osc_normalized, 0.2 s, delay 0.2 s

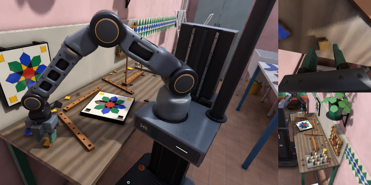R 445 -333 47, 0 0 -100, -62 79 0, 41. Base. Camera 616 210 561, -71 -49 -50, -61 79 10

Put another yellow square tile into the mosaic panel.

[-0.007, -0.007, -0.078, 0.000, 0.000, 0.000, 0.14, 0.000, 0.000, 0.000]
